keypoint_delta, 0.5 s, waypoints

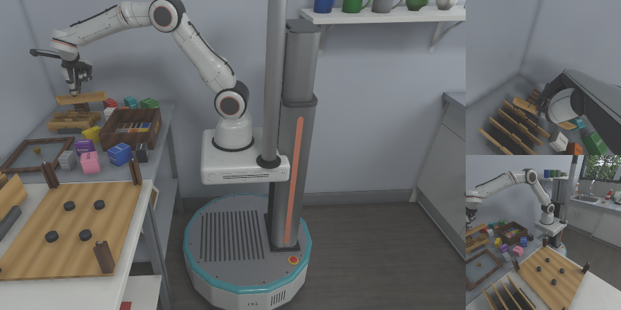R -705 510 1290, -18 98 3, -21 -7 98, 0, tips 22 57 176, 34 76 178, 9 77 177, -14 58 81, -31 59 74. Base. Camera 1441, -1 55 83, 100 1 0

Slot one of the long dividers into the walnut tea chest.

R608499451511499481493500472t503525490i497489495m499490494r499503498l500500498 B500500500
